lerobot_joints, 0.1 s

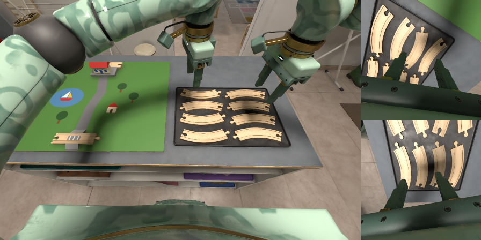R joints 115 54 -97 115 -116 111 -77, 454 -242 989, -1 0 -100, 98 21 -1, 56. L joints 101 2 -79 75 131 -125 42, 514 -36 987, 0 0 -100, 96 26 0, 56. Torso joints 262. Base. Camera 167 1 1282, 53 1 -85, 1 -100 0
{"right_j1.pos": 115.2, "right_j2.pos": 54.3, "right_j3.pos": -96.7, "right_j4.pos": 115.3, "right_j5.pos": -116.4, "right_j6.pos": 111.1, "right_j7.pos": -77.4, "right_grip.pos": 51, "left_j1.pos": 100.6, "left_j2.pos": 2.5, "left_j3.pos": -79.0, "left_j4.pos": 75.2, "left_j5.pos": 130.8, "left_j6.pos": -124.9, "left_j7.pos": 41.5, "left_grip.pos": 51, "t1.pos": 262.0, "forward.pos": 0.0, "left.pos": 0.0, "turn_left.pos": 0.0}

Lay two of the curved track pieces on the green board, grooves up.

{"right_j1.pos": 114.6, "right_j2.pos": 55.0, "right_j3.pos": -94.4, "right_j4.pos": 116.6, "right_j5.pos": -117.7, "right_j6.pos": 112.9, "right_j7.pos": -77.4, "right_grip.pos": 51, "left_j1.pos": 105.2, "left_j2.pos": 3.4, "left_j3.pos": -84.0, "left_j4.pos": 76.7, "left_j5.pos": 132.4, "left_j6.pos": -119.2, "left_j7.pos": 39.3, "left_grip.pos": 51, "t1.pos": 241.8, "forward.pos": 0.0, "left.pos": 0.0, "turn_left.pos": 0.0}
